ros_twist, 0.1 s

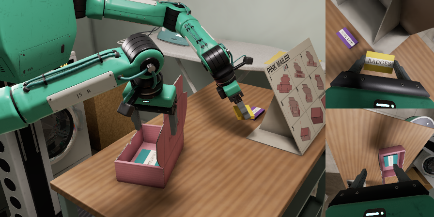R 632 -171 229, -7 31 -95, -99 -17 2, 80. L 743 246 103, 43 22 -88, 47 -88 0, 83. Base. Camera 987 -801 633, -42 79 -44, 89 45 -5

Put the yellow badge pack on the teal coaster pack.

right_twist: {linear: {x: 0.000, y: 0.000, z: 0.000}, angular: {x: 0.00, y: 0.00, z: 0.00}}
right_gripper: {position: 0.080}
left_twist: {linear: {x: -0.153, y: 0.157, z: 0.038}, angular: {x: -0.04, y: 0.00, z: -0.12}}
left_gripper: {position: 0.079}
cmd_vel: {linear: {x: 0.000, y: 0.000}, angular: {z: 0.00}}
